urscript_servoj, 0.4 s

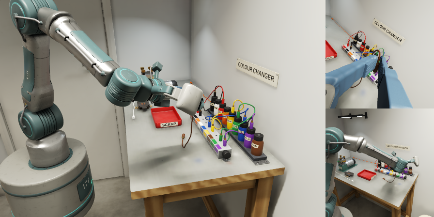R joints 31 14 110 85 65 49, 615 -87 252, 72 62 -31, 68 -71 18, 8. Torso joints 36. Base. Camera 577 -801 506, -7 92 -39, 100 6 -4
servoj([0.5364, 0.2439, 1.9207, 1.4788, 1.1334, 0.8516])
rq_move(231)
set_torso([0.036])
set_base([0.000, 0.000, 0.0000])

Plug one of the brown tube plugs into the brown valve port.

servoj([0.3785, 0.4838, 1.9612, 1.8906, 1.1613, 0.5821])
rq_move(255)
set_base([0.000, 0.000, -0.0001])
